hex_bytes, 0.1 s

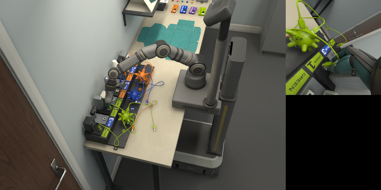R -301 1370 1067, -17 98 5, -28 0 -96, 0, tips 12 31 104, 15 50 105, 6 38 53. Base. Camera 1491, -5 77 64, 100 7 0

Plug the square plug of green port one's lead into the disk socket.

8017FF7C87626DA837FFF800800800800800800800800800800800800
